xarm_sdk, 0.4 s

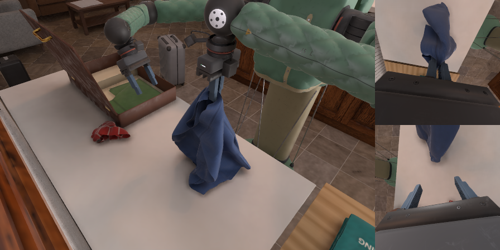R 753 -226 278, -8 55 -83, 96 26 8, 80. L 731 77 382, 0 0 -100, -100 0 0, 6. Base. Camera 1146 394 736, -52 -53 -67, -72 69 1
right.set_servo_cartesian([753.3, -226.5, 277.5, 174.6, -33.0, 107.9])
right.set_gripper_position(617)
left.set_servo_cartesian([731.2, 76.7, 382.3, -179.8, -0.1, -90.2])
left.set_gripper_position(49)
base.move(0.0, 0.0, 0.0)

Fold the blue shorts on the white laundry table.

right.set_servo_cartesian([725.9, -264.3, 285.7, 175.2, -37.9, 99.4])
left.set_servo_cartesian([721.7, 57.8, 443.1, -179.8, -0.1, -90.2])
left.set_gripper_position(48)
base.move(0.1, 0.0, 0.0)
